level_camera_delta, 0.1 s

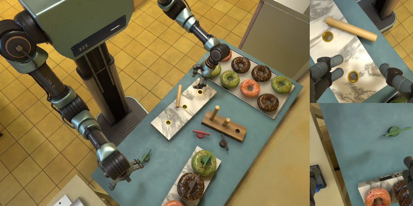R -146 961 132, 0 100 0, 76 0 65, 126, tips 0 -75 146, 12 74 147, -12 74 147. L 194 1051 643, -36 93 -7, -16 2 99, 56, tips 0 37 145, 12 -36 147, -12 -36 147. Base. Camera 1190, -3 90 44, 100 3 0

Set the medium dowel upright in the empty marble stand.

R500500500500500500500 L493502502501518492501t500500500i500500500m500500500 B500500500
